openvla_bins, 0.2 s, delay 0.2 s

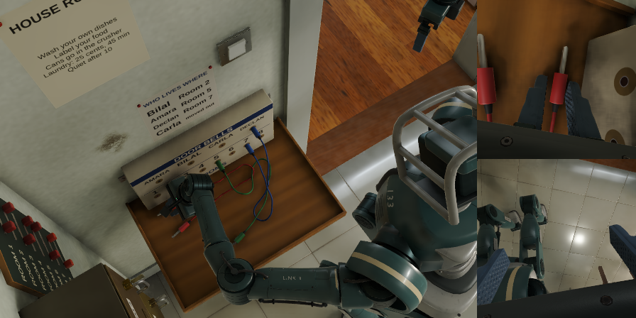R 454 -309 1298, 7 39 92, 57 -77 29, 110. L -194 144 1607, -43 36 83, -46 -88 14, 22. Base. Camera 1536, -7 -39 -92

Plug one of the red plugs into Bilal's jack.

128 128 128 128 128 128 255 129 129 127 122 131 125 50 128 128 128
